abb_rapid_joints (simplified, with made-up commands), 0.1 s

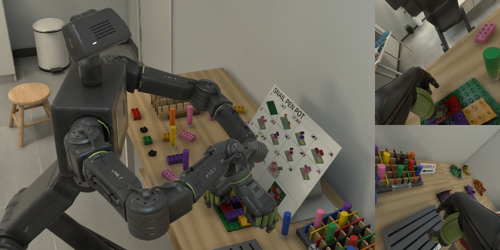R joints 95 57 -93 114 56 -90 91, 505 -286 182, 0 1 -100, 82 -57 0, 26, tips 15 18 124, 15 75 125, 6 44 74, -10 40 66, -21 39 60. L joints 76 4 -92 65 114 -88 -102, 402 -46 40, 1 1 -100, 94 33 2, 26, tips 14 -18 125, 15 -76 126, 6 -43 74, -10 -40 66, -21 -39 59. Torso joints 363. Base. Camera 340 -1304 1143, -3 84 -54, 100 4 2
T_ROB_R: MoveAbsJ [95.4,56.6,-93.3,113.5,56.0,-90.4,91.4], v10, fine, tool0;
T_ROB_R: g_MoveTo 26.0;
T_ROB_R: Set_thumb [15.2,18.5,124.2];
T_ROB_R: Set_index [15.2,75.5,125.4];
T_ROB_R: Set_middle [6.0,43.6,74.0];
T_ROB_R: Set_ring [-9.7,40.1,65.8];
T_ROB_R: Set_little [-21.3,38.6,59.6];
T_ROB_L: MoveAbsJ [76.4,3.8,-92.3,65.0,114.4,-88.1,-101.5], v10, fine, tool0;
T_ROB_L: g_MoveTo 26.1;
T_ROB_L: Set_thumb [14.5,-18.3,124.6];
T_ROB_L: Set_index [14.9,-75.6,125.6];
T_ROB_L: Set_middle [6.3,-43.1,73.9];
T_ROB_L: Set_ring [-9.8,-39.8,66.0];
T_ROB_L: Set_little [-21.3,-39.0,59.5];
Set_torso [363.3];
Set_base [0.0,0.0,0.0];

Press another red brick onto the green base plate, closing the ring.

T_ROB_R: MoveAbsJ [95.5,56.7,-93.2,113.9,56.0,-90.6,91.5], v20, fine, tool0;
T_ROB_R: Set_thumb [15.0,17.7,124.8];
T_ROB_R: Set_index [15.2,75.3,125.4];
T_ROB_R: Set_middle [5.8,43.1,73.4];
T_ROB_R: Set_ring [-9.8,40.0,65.8];
T_ROB_R: Set_little [-21.2,38.7,59.0];
T_ROB_L: MoveAbsJ [77.0,4.4,-91.0,65.7,115.5,-89.5,-100.9], v80, fine, tool0;
T_ROB_L: g_MoveTo 25.9;
T_ROB_L: Set_thumb [13.5,-18.3,124.6];
T_ROB_L: Set_middle [6.3,-43.2,74.1];
T_ROB_L: Set_ring [-9.8,-39.8,65.9];
T_ROB_L: Set_little [-21.2,-38.8,59.7];
Set_base [0.1,-0.1,0.0];
